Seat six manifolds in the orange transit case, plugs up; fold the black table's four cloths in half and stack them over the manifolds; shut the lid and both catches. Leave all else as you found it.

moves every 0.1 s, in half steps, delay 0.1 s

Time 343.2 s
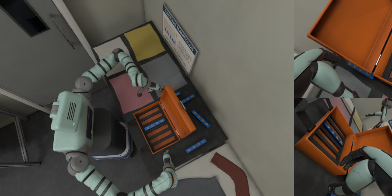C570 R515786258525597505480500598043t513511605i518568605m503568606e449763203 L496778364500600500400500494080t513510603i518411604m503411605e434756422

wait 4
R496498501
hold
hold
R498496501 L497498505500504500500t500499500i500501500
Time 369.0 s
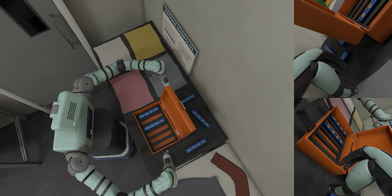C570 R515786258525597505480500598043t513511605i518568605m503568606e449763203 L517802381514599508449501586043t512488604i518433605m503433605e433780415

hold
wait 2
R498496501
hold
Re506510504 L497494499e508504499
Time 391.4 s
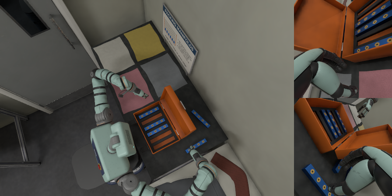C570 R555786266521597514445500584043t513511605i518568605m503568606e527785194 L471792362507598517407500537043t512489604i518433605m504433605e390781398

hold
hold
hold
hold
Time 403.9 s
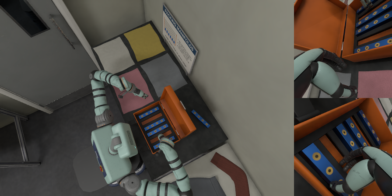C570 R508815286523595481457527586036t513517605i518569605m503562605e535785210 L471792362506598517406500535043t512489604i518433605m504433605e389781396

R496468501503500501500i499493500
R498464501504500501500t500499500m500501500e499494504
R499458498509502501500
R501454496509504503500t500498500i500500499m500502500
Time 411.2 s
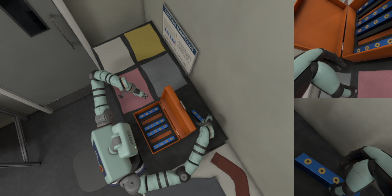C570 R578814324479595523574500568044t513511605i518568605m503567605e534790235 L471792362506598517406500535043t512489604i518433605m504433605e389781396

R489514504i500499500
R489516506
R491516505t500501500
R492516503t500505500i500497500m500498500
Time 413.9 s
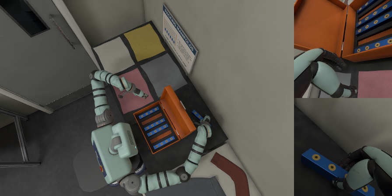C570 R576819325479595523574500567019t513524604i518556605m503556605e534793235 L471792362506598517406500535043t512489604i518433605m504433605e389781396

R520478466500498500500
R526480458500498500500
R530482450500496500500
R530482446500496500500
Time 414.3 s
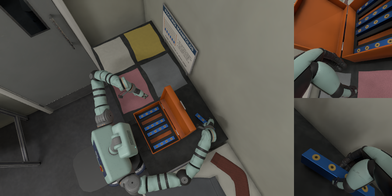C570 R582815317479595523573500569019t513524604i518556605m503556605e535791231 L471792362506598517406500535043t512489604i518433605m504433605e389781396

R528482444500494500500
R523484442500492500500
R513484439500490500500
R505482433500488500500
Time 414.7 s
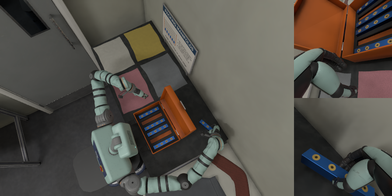C570 R588812305478595522569500572019t513524604i518556605m503556605e536791225 L471792362506598517406500535043t512489604i518433605m504433605e389781396

R496480432500484500500
R492482431500480500500
R487482430500480500500
R480482435501480502500
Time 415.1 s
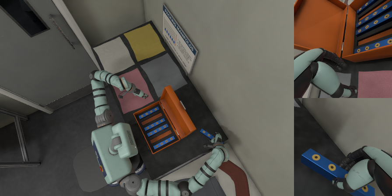C570 R587809290476595519559499581019t513524604i518556605m503556605e536791215 L471792362506598517406500535043t512489604i518433605m504433605e389781396

R470482441501480502500
R458482449498482501500
R443482456498482501500
R434482461501480502500e488494451
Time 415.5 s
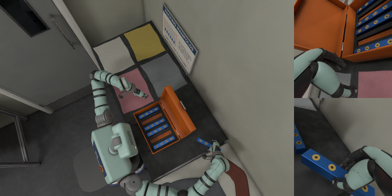C570 R580806278474595515547499588019t513524604i518556605m503556605e534791203 L471792362506598517406500535043t512489604i518433605m504433605e389781396

R431484464499480503500e484492453
R427484465499482503500
R428482467501482502500
R430484467501482502500
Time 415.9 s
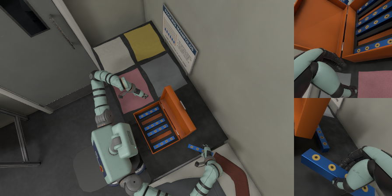C570 R565803270472595511535499594019t513524604i518556605m503556605e530790190 L471792362506598517406500535043t512489604i518433605m504433605e389781396

R429484471499482503500
R427484478499484503500
R427484484499486503500
R427484491498488501500
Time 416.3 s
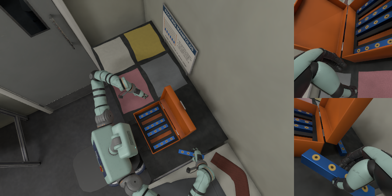C570 R549801264471595508523499597019t513524604i518556605m503556605e525787181 L471792362506598517406500535043t512489604i518433605m504433605e389781396

R427482497500488500500
R426482499500490500500
R426484499500492500500
R427484501501490502500
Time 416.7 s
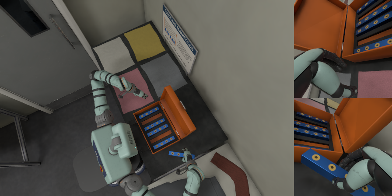C570 R534798263471596505515500599019t513524604i518556605m503556605e521784175 L471792362506598517406500535043t512489604i518433605m504433605e389781396

R432486510501488502500
R439488520500488500500
R446490535500488500500
R453492547501488502500
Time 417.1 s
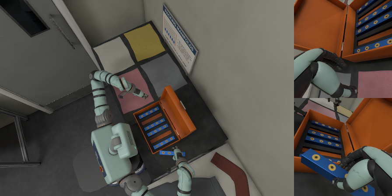C570 R520796267471596502507500600019t513524604i518556605m503556605e520782175 L471792362506598517406500535043t512489604i518433605m504433605e389781396

R457494554501486502500
R461496560500486500500
R461496561500486500500
R461496561501484502500
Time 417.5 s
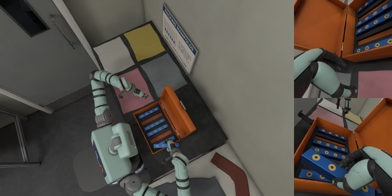C570 R511796279471596498496500600019t513524604i518556605m503556605e528784188 L471792362506598517406500535043t512489604i518433605m504433605e389781396

R464496563501482502500
R466498562503482501500
R466498562503480501500
R467498564501480502500
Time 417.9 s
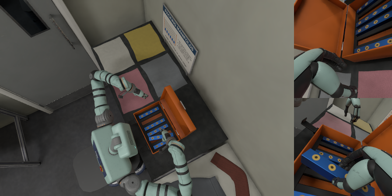C570 R503796293470595494482500598019t513524604i518556605m503556605e534785206 L471792362506598517406500535043t512489604i518433605m504433605e389781396

R468500563501480502500
R468502563503482501500
R470506561503484501500
R473508558502484499500
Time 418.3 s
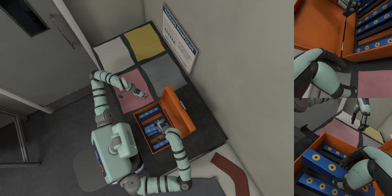C570 R497797308470595489467500595019t513524604i518556605m503556605e535786225 L470792362506598517406500535043t512489604i518433605m504433605e389781396

R476512554502488499500
R477516552502490499500
R480520547502492499500
R482522540502494499500
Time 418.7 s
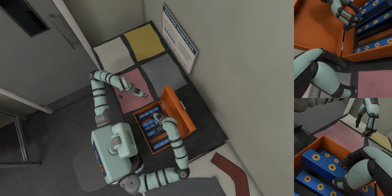C570 R491801320472595486458501591019t513524604i518556605m503556605e533788240 L470792362506598517406500535043t512489604i518433605m504433605e389781396

R485526530502496499500
R490528520503498501500
R495526510
R497526503
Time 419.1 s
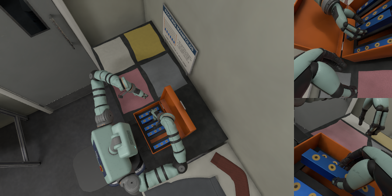C570 R488807327472595486455500589019t513524604i518556605m503556605e531792247 L470792362506598517406500535043t512489604i518433605m504433605e389781396

R497522499
R499516498
R499510498
R499504496
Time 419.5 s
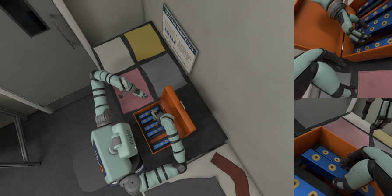C570 R488813327472595487456499590019t513524604i518556605m503556605e531796247 L470792362506598517406500535043t512489604i518433605m504433605e389781396

hold
hold
R499496498
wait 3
R499498496
R499500496
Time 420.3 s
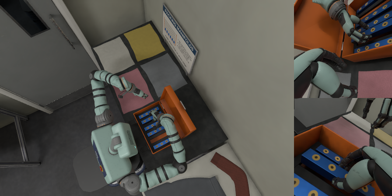C570 R488813327472595487456499590019t513524604i518556605m503556605e531797247 L470792362506598517406500535043t512489604i518433605m504433605e389781396

R497502499t504526490i499481493
R497502499498502501500
R499502496
R499504496
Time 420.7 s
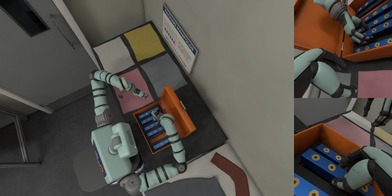C570 R488815327472595486456500590019t513524604i519555605m504556605e531797247 L470792362506598517406500535043t512489604i518433605m504433605e389781396

R499506498
R499506498
R499504496
R499502496
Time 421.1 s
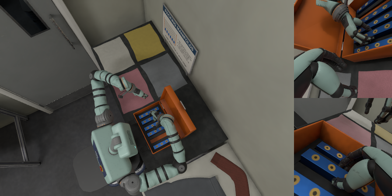C570 R488817327471595486456500590019t513524604i519555605m504556605e531799246 L470792362506598517406500535043t512489604i518433605m504433605e389781396

R499500498
hold
Rt504526489i498483493m500491497
hold
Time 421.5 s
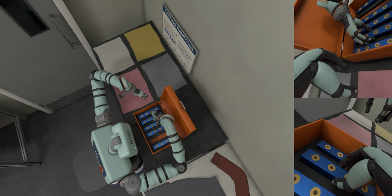C570 R488818327471595486456500590019t513524604i519555605m504556605e531799246 L470792362506598517406500535043t512489604i518433605m504433605e389781396

hold
R499498496t502514496i499491497m500496498
Rt500500501i501500500m501500500
Rt500499500i501501500m500501500
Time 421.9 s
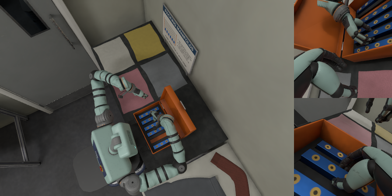C570 R488818327471595486456500590020t513523604i518555605m503556605e531799246 L470792362506598517406500535043t512489604i518433605m504433605e389781396

Rt500499500i501502500m500502500
Rt501499499i500502500m500503500
Rt501498499i500503500m500504500
Rt501497499i500503500m500505500
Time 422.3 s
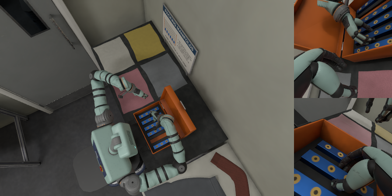C570 R488818327471595486456500590024t513521604i519558605m504557604e531799246 L470792362506598517406500535043t512489604i518433605m504433605e389781396

Rt500498500i500502500m500505501
R497496499i500499500m500505501
R497494499
R497490499i500499500m500505501
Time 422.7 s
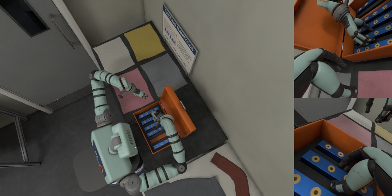C570 R488818327471595486456500590029t513518604i519559605m504560604e531799246 L471792362506598517406500535043t512489604i518433605m504433605e389781396

R499484498
R499478498
R499472496t500499500i500501500m500499500
R500466494t500498500i499502500m500498500
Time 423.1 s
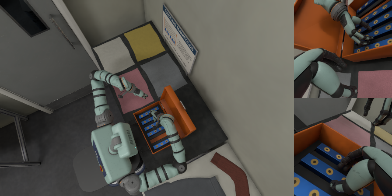C570 R488814327471595486456500590031t513518604i519559605m504564605e531797247 L470792362506598517406500535043t512489604i518433605m504433605e389781396

R501460491t499498500i499502500
R502454487t499498500i499503500m499500500
R503452482500502500500m500501500
R508454472500506500500t500498500i500503500m500502500
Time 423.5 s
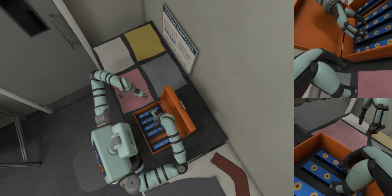C570 R489806325471595486457500590033t513516604i518562605m503562605e531792246 L470792362506598517406500535043t512489604i518433605m504433605e389781396

R514462460502510499500
R522472446501514497500t500498500i500503500m500502500
R527480436499518496500t500498500
R529484429499520496500t500498500m500502500
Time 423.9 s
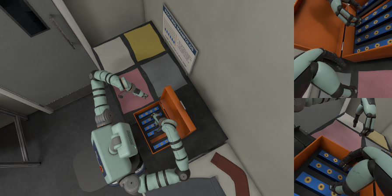C570 R493799316472595490465500594037t513515604i518565605m503565605e533787237 L470792362507598517406500535043t512489604i518433605m504433605e389781396

R531486428501522497500t500498500
R533486428501522497500t500498500i500502500m500502500
R534488425499522496500
R535488427499522498500t500498500
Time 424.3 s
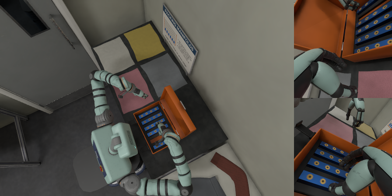C570 R500796301473596495482500598041t512512604i518566605m503567605e535784218 L471792362507598517406500535043t512489604i518433605m504433605e389781396

R535490429498522501500
R540492430499522503500
R543496433499522504500
R545498432498522507500
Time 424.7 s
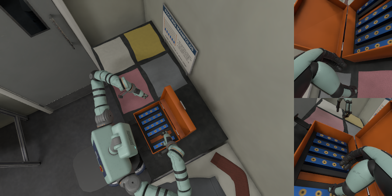C570 R508795286472596500499499600043t512511604i518567605m503567605e532782198 L470792362507598517406500535043t512489604i518433605m504433605e389781396

R545498432499522509500
R545498434501522508500
R546498436501522508500
R549500446501522508500
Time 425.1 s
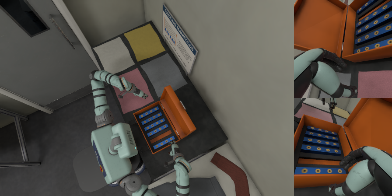C570 R518795271466594506516499599044t512511604i518567605m503567605e523782180 L471792362507598517406500535043t512489604i518433605m504433605e389781396

R554504459501522510500
R561508473503524514500
R568512488505526515500
R573514499507526515500
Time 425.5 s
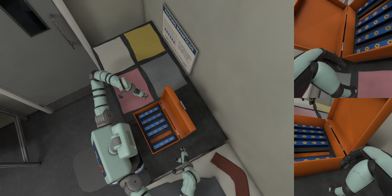C570 R531796264459590515534499594044t512511604i518567605m503567605e516781171 L470792362507598517406500535043t512489604i518433605m504433605e389781396

R575514504507526515500
R572516507507526515500
R568518513509526514500
R559518520509526514500
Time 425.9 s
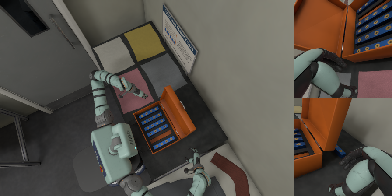C570 R548800265453583529552500586044t512511604i518567605m503567605e519785172 L471792362506598517406500535043t512489604i518433605m504433605e389781396

R554520528511526513500
R547522535512528511500
R543522540512528511500
R537522542512526511500
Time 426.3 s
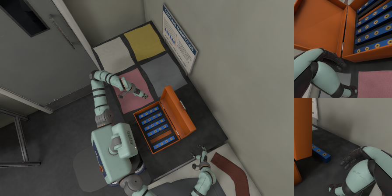C570 R560805272452575545568500574044t512511604i518567605m503567605e523790177 L471792362506598517406500535043t512489604i518433605m504433605e389781396

R530522545511524509500
R521520544509520508500
R508516542508516506500
R495512542505514503500
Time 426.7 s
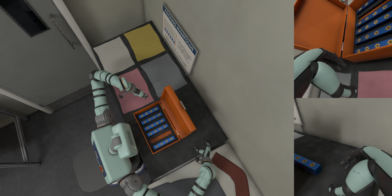C570 R567810282455568557579501562044t512511604i518567605m503567605e526795182 L471792362506598517406500535043t512489604i518433605m504433605e389781396

R486510540503510501500
R482510540502508499500
R479510539502508499500
R480508536502508499500
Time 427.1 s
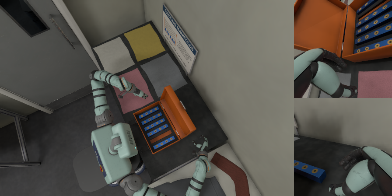C570 R564813291458566562583500556044t512511604i518567605m503567605e528796186 L471792362506598517406500535043t512489604i518433605m504433605e389781396

R485506530500506500500
R487504523500504500500e508498518
R491502516e507496515
R494500508502502499500
